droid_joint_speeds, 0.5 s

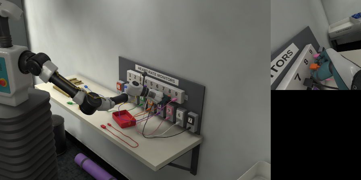R joints 7 51 68 -17 -51 156, 455 -755 1060, 80 -42 -44, -47 -88 -1, 15, tips 15 26 125, 16 68 125, 6 43 74, -10 40 67, -22 40 59. Torso joints 444. Base. Camera -1138 -1170 1829, 85 33 -41, 37 -93 1

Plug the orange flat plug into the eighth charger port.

[-0.06, 0.03, 0.01, 0.01, 0.05, 0.02, 0.85, 0.000, 0.000, 0.000, 0.000, 0.000, 0.000, 0.000, 0.000, 0.000, 0.000, 0.000, -0.003, 0.001, -0.002, 0.003, 0.000, 0.000, 0.000, 0.000]
